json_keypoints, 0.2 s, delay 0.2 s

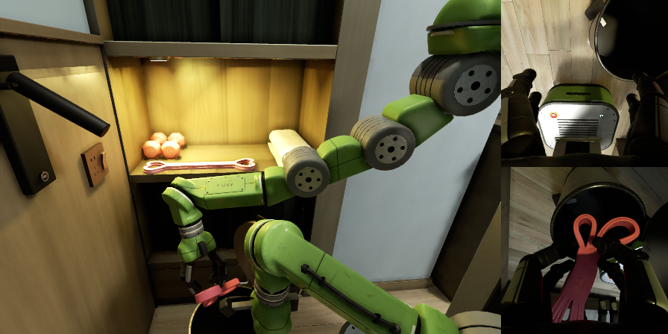R 589 -207 459, -22 27 -94, -84 -55 4, 21, tips 18 -19 147, 18 19 147, -18 26 148, -18 -23 147. L 458 -28 489, 0 0 -100, 0 -100 0, 126, tips 18 74 147, 18 -74 147, -18 -74 147, -18 74 147. Camera 527 268 1008, -9 -91 -40, -100 9 1
{"right": {"points": [615.5, -238.6, 571.7, 606.8, -195.3, 458.2, 572.1, -218.0, 459.8], "thumb": [18.4, -18.8, 146.7], "index": [18.4, 18.6, 146.6], "middle": [-18.4, 26.0, 148.0], "ring": [-18.4, -23.3, 146.7]}, "left": {"points": [458.0, -28.2, 609.2, 457.8, -101.1, 489.0, 457.9, 45.0, 489.3], "thumb": [18.4, 74.0, 146.6], "index": [18.4, -74.1, 146.5], "middle": [-18.4, -74.1, 146.5], "ring": [-18.4, 74.1, 146.5]}}

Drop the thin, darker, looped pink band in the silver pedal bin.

{"right": {"points": [596.3, -242.6, 527.8, 583.7, -186.9, 420.2, 549.8, -211.3, 419.7], "thumb": [18.4, -19.5, 146.3], "index": [18.4, 18.9, 146.6], "middle": [-18.4, -14.8, 128.0], "ring": [-18.4, 15.6, 127.3]}}
